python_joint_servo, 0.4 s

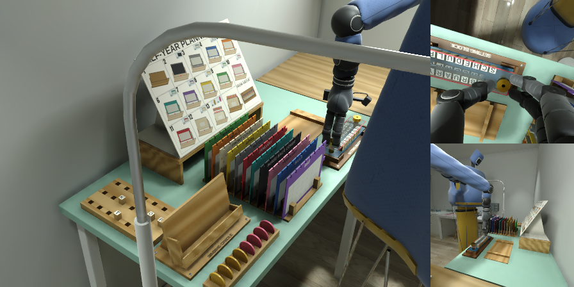R joints 91 47 -115 128 -70 -14 45, 543 -226 79, -1 1 -100, -55 84 1, 26, tips 0 -25 176, 15 23 178, -15 24 178. Torso joints 814. Base. Camera -278 716 856, 71 -44 -56, -53 -85 0
arm.servo_j([1.580, 0.812, -2.003, 2.225, -1.220, -0.247, 0.790])
arm.gripper.move(0.026)
arm.move_thumb(0.000, -0.025, 0.176)
arm.move_index(0.015, 0.023, 0.178)
arm.move_middle(-0.015, 0.024, 0.178)
torso.move(0.814)
base.move(0.000, 0.000, 0.000)

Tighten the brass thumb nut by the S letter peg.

arm.servo_j([1.610, 0.801, -2.038, 2.228, -1.197, -0.240, 0.051])
arm.move_index(0.015, 0.024, 0.178)
torso.move(0.812)
